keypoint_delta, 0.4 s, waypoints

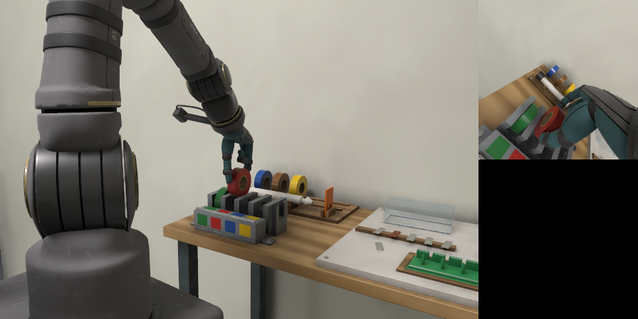R -1 207 855, 0 100 0, 57 0 82, 32, tips 13 9 104, 13 70 106, 5 38 53. Base. Camera 301, 0 20 98, 100 0 0

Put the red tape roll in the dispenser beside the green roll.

R500538500509501513492501487t501519497i501481497m500500500 B500500500
